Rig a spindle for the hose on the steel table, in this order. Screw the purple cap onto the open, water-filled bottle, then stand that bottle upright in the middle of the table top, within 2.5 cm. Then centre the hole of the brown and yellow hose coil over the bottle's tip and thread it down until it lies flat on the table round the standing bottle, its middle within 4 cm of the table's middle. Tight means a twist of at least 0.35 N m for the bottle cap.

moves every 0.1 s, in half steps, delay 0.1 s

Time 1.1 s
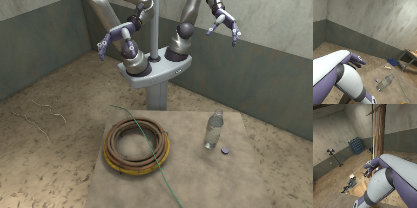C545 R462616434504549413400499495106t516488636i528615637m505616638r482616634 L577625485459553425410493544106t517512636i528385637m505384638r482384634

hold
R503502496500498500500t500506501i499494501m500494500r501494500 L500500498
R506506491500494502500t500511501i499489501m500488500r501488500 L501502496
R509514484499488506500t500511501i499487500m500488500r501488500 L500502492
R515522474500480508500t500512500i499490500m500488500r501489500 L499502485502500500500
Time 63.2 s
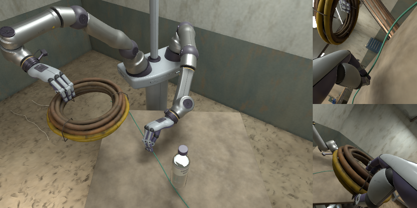C545 R414641404536591480579459455049t517513637i525579637m505579638r485586634 L492705384474576441581550530000t516453637i523445638m506445638r488446634

R500482500
Ri500486497r499497500
R500494500492500488500i500486497r499498500
R500494502493500486500i500486497r499497500
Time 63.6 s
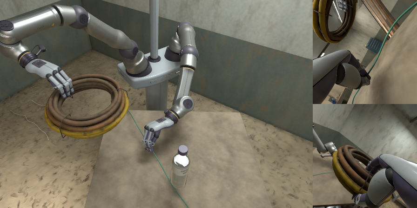C545 R414639404536591480579459455049t517513637i525579638m505579638r485586634 L492704384474576441581550530000t516453637i523445638m505445638r488446634

R498494502493500486500i500486497r499497499
Ri500486497r499497499
Rt501537491i500486497r499497499
R502492500494500491500i500486497r499498500
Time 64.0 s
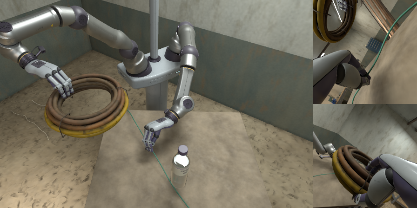C545 R414639404539590478578456456049t517513637i525579638m506579638r485586634 L492704384474576441581550530000t516453637i523445638m506445638r488446634

Ri500486497r499498500
Ri500486497r499498500 Lt504471486i499516493m500506496r500498500
Ri500486497r499497500 Lt502493495i500500498m500492500r499489501
Ri500486497r499497500 Lt501515500i502481500m500482500r498479500
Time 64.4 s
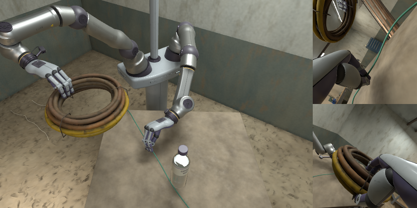C545 R414639404539589478578455456050t516513636i525579638m506579638r485586634 L492704384474576441581550530000t516452637i523444638m506445638r488445635

Ri500486497r499497500 Lt501523501i502478500m500478501r498478499
Ri500486497r499497499 Lt501525501i502481500m500484500r499484499
Ri500486497r499496499 Lt500514500m500491500r499492499
Ri500486497r499497499
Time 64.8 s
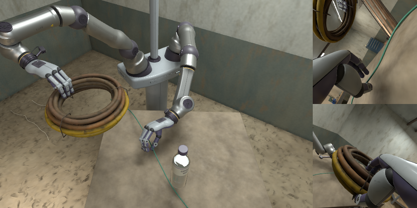C545 R414639404539589478578455456050t516513636i525579638m506579638r485586634 L492704384474576441581550530035t517474637i525422638m506423638r486421634

Ri500486497r499497500
Ri500486497r499498500
Ri500486497r499497500
Ri500486497r499497500
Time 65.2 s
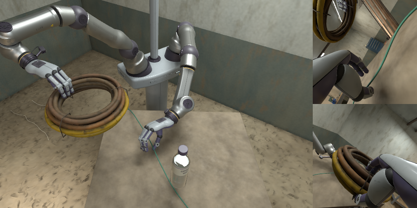C545 R414639404539589478578455456050t516513636i525579638m506579638r485586634 L492704384474576441581550530040t517477637i525421638m505421638r486420634

Ri500486497r499497500
Ri500486497r499497499
Ri500486497r499497499
Ri500486497r499497499
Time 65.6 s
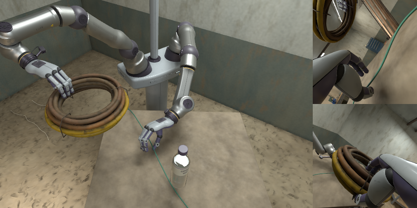C545 R414639404539589478578455456050t516513636i525579638m505579638r485586634 L492704384474576441581550530040t517477637i525421638m505420638r486420634

Ri500486497r499497500
Ri500486497r498498500
Ri500486497r498498500
Ri500486497r498497500
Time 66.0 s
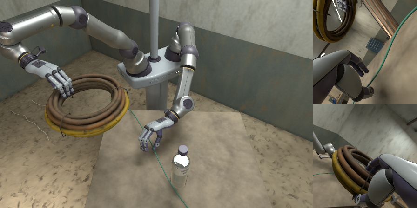C545 R414639404539589478578455456050t516513636i525579638m506579638r485586634 L492704384474576441581550530040t517477637i525421638m506420638r486420634

Rt502537492i500486497r498497500 Lt500501500i500499500m500499500r500499500
Ri500486497r498497500 L502500498500498500500t500504500i500496500m500496500r500496500
Ri500486497r498497499 L507498495500496500500m500496500
Ri500486497r498497499 L512496490500492500500
Ri500486497r498497499 L515496487500488500500
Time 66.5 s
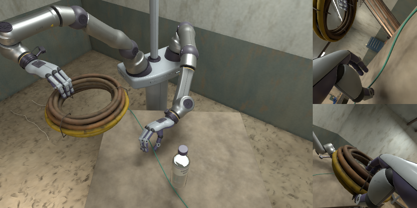C545 R414639404539589478578455456050t516513636i525579638m506579638r485586634 L494704383476576440581550531047t517480637i525417638m506417638r485416634

Ri500486497r498497500 L516492489500488500500
Ri500486497r498498500 L520484492500488500500
Ri500486497r498498500 L521474496500490500500
Ri500486497r498497500 L518468502500492500500
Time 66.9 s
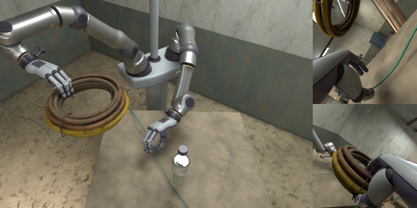C545 R414639404539589478578455456050t516513636i525579638m506579638r485586634 L498702381481576438577551538048t517481637i525417638m506416638r485416634

Ri500486497r498497500 L515470505500494500500
Ri500486497r498497500 L511478504500496500500
Ri500486497r498497499 L506488501
Ri500486497r498497499 L502496500500498498500
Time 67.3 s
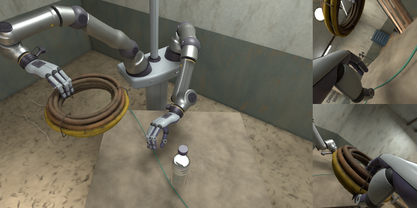C545 R414639404539589478578455456050t516513636i525579638m506579638r485586634 L501696382483576438576551541048t517481637i525417638m505416638r485416634

Ri500487497r498497499
Ri500487497r498498500
Ri500486497r498498500
Ri500486497r498498500
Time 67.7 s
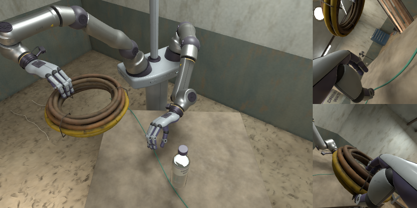C545 R414639404539589478578455456050t516513636i525579638m506579638r485586634 L501696382484576438576550542048t517481637i525417638m506416638r485416634

Ri500486497r498497500
Ri500487497r498497500
Ri500487497r498497500
Ri500487497r498497500
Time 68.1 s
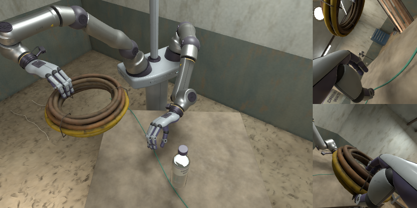C545 R414639404539589478578455456050t516513636i525579638m506579638r485586634 L501696382484576438576550542048t517481637i525417638m505416638r485416634

Ri500486497r498497499
Rt503537492i500487497r498497499 L500498502t500501500i500499500m500499500r500499500
Ri500487497r498497499 L501494504t500502500i500498500m500498500r500498500
Ri500487497r498498500 L501490506i500498500
R509492498i500486497r498498500 L504480511
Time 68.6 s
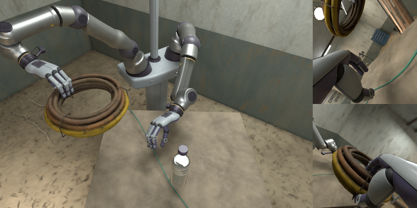C545 R414639404539589478578455456050t517513636i525579638m505579638r485586634 L501695382484576437576550542050t516482637i525416638m506415638r485415634

R520492490i500486497r498498500 L505470517
R543492478494498491500i500487497r498498500 L509456528502498502500
R563494468i500487497r498497500 L509450538504496503500
R582492459496498491500i500487497r498497500 L511442547505494503500
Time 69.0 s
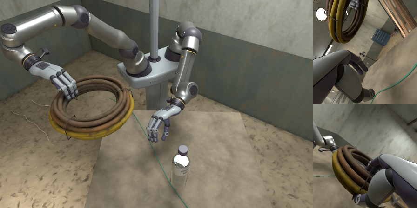C545 R421639400539589478578455456050t517513636i525579638m505579638r485586634 L502688387484576438575551543051t516482637i526415638m506414638r485414634

R591492455496498491500i500487497r498497500 L513438558507492505500
R598492450i500487497r498497500 L517432567507488507500
R598492450494498491500i500487497r498497499 L518430575509486508500
R598492450i500487497r498497499 L517430579509484508500
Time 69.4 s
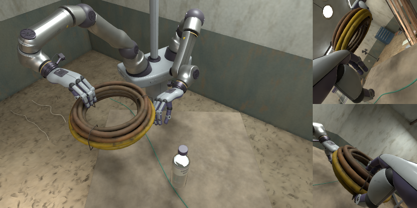C545 R444639389540589479579455458050t517513636i525579638m505579638r485586634 L506672402485578440568553552051t516482637i526415638m505414638r485414634

R595494452494498491500i500487497r498497499 L517434577509484508500
R595492452493498493500i500487497r498498500 L516442573509486506500
R596492450493498493500t502537492i500487497r498498500 L514448564507488505500
R598492450494498491500i500487497r498498500 L511460547505492505500
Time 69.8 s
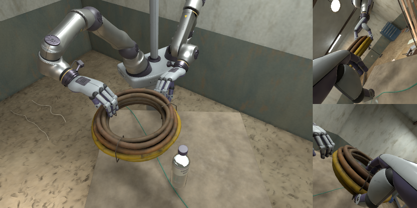C545 R462640380540589479579455459050t517513636i525579638m505579638r485586634 L509660416487580442560553560051t516482637i526415638m505414638r485414634

R596492450496498491500i500487498r498498500 L506476530505494503500
R596492450494498491500i500487498r498498500 L503488515
R593492451494498491500i500486497r498497500
R582500457494498491500i500485497r498497500
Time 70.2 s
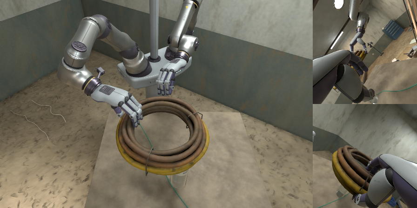C545 R486640368540589480580455460050t517513636i525580638m506579638r485586634 L511656422487582444556553564051t516482637i526415638m506414638r485414634

R566512464i500485497r498497500
R544532476i500485497r498497500
R523550486i500486497r498497499
R507568493i500486497r498497499
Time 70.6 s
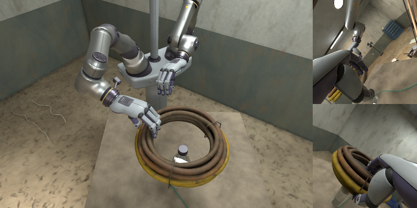C545 R497646362541589480580455461050t517513636i525580638m505579638r485586634 L511656422487582444556553564051t516482637i526415638m505414638r485414634

R500578498i500486497r498497499
R498584502i500486497r497498500
R498586502i500486497r497498500
R500584500i501486497r497498500
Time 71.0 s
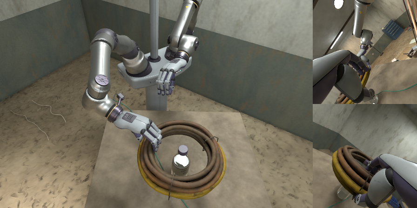C545 R497668362540589480580455461050t517513636i525580638m505579638r485586634 L511656422487582444556553564051t516482637i526415638m505414638r485414634

R500580500i501486497r497497500
R500580502i501486497r497497500
R500578502497498493500i501486497r497497500
R500572500i501486497r497497500
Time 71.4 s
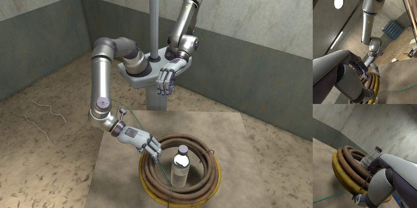C545 R497685362540589480581455461050t517513636i525580638m505579638r485586634 L511656422487582444556553564051t516482637i526415638m506414638r485414634

R500566500i501486497r497497499
R500554502i501486497r497497499
R500540502i501486497r497497499
R500524500i501486497r497498500
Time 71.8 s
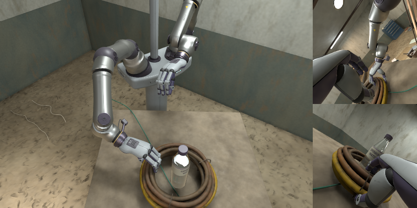C545 R497700362539590481581456461050t517513636i525580638m505579638r485586634 L511656422487582444556553564051t516482637i526415638m506414638r485414634

R500514500i501486497r497498500
R500508500i501486497r497498500
R500508502497500493500i501486497r497498500
R500506502i501487497r497497500
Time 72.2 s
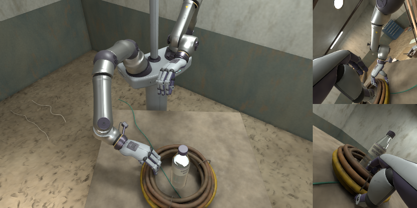C545 R497703362540590481581456461049t517514637i525579638m506579638r485587634 L511656422487582444556553564051t516482637i526415638m505414638r485414634

Rt502538491i501487497r497497500
Rt502537491i501487497r497497500
Ri501487497r497497500
Ri501487498r497497499
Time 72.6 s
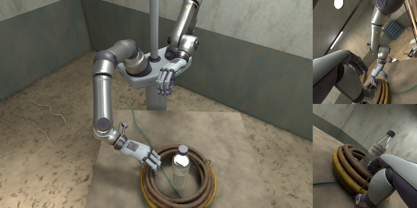C545 R497703362540590481581455461049t517514636i525579638m505580638r485587634 L511656422487582444556553564051t516482637i526415638m505414638r485414634

Ri501486498r497497499
Ri501486498r497497499
Rt502536492i501486497r497497500
Ri501485497r497497500
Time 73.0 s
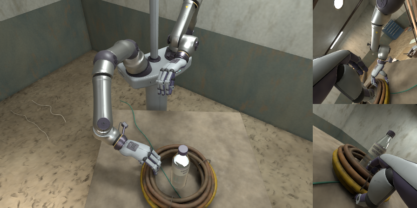C545 R497703362540590481581455461049t517515636i525580638m506580638r485587634 L511656422487582444556553564051t516482637i526415638m505414638r485414634

Ri501485497r497497500
Ri501486497m500488495r497497500
Ri501486497r497497500
R502510500502500502500t501522497i501491499m500493498r499498500
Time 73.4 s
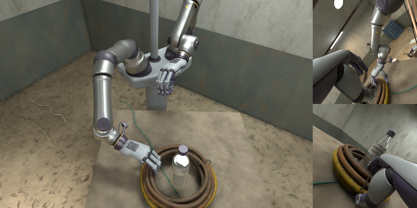C545 R497703362540590481581455461049t517515636i525580638m506580638r485587634 L511656422487582444556553564051t516482637i526415638m505414638r485414634

Rt500504500i500499500m500499500r499500500
R502508502t500499500i500501500m500501500r500501500
R500506502t500498500i500502500m500502500r500502500 L500500500
R500504502496500497500t501498500i500502500m500502500r500502500
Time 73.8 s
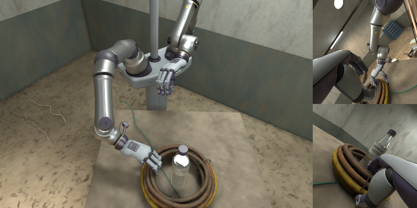C545 R497703362539590482581457461054t516512636i525583638m505582638r485589634 L511656422487582444556553564051t516482637i526415638m505414638r485414634

R498502500t501498500i500502500m500502500r500502500
Rt501495500i501507500m500509500r499507500
R498500500500500498500t501490500i501514500m500513500r499512500
R498500502t500491500i502517500m500514500r499515499
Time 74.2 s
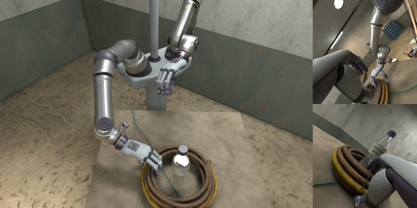C545 R497703362539590481581456461063t517509636i526588638m506588638r484594634 L511656422487582444556553564051t516482637i526415638m506414638r485414634

Rt500496500i501509500r499508500
Rt499500500i500502500r500501500
Ri500498500r500495500
R500500500r501494500
